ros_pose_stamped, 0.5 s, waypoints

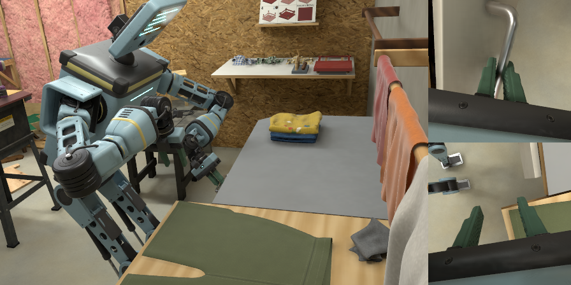R 356 -182 964, 8 26 -96, 100 1 9, 50. L 418 78 751, 66 -6 -75, -75 -3 -66, 12. Base. Camera 894 -1268 1512, -32 87 -38, 94 32 -7
right_pose: {position: {x: 0.3565, y: -0.1820, z: 0.9639}, orientation: {x: -0.692, y: -0.709, z: -0.122, w: 0.061}}
right_gripper: {position: 0.0500}
left_pose: {position: {x: 0.4182, y: 0.0779, z: 0.7510}, orientation: {x: -0.664, y: 0.657, z: -0.274, w: 0.229}}
left_gripper: {position: 0.0119}
base: {forward: 0.0000, left: 0.0000, turn_left: 0.000}

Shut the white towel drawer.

right_pose: {position: {x: 0.3568, y: -0.1822, z: 0.9634}, orientation: {x: -0.692, y: -0.709, z: -0.121, w: 0.062}}
left_pose: {position: {x: 0.4318, y: 0.0779, z: 0.7519}, orientation: {x: -0.660, y: 0.659, z: -0.275, w: 0.231}}
left_gripper: {position: 0.0092}
